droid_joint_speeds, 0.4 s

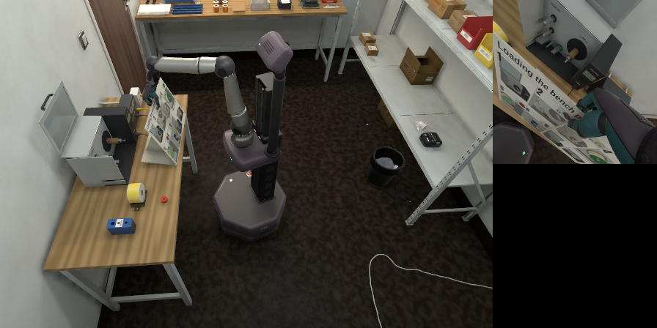R joints 46 13 13 81 5 71 -20, 449 -235 1070, -33 13 -94, 91 -23 -35, 0, tips 15 42 124, 21 54 125, 4 53 124, -12 50 121, -27 49 108. Torso joints 572. Base. Camera 504 1105 2115, -25 -58 -77, -92 39 0

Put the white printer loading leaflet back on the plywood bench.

[-0.01, 0.02, 0.00, -0.02, -0.01, 0.02, 0.01, 1.00, 0.002, -0.060, 0.036, 0.003, 0.045, 0.027, 0.000, 0.013, 0.008, -0.001, 0.004, 0.001, 0.000, 0.000, 0.000, 0.000, 0.000, 0.000, 0.000]
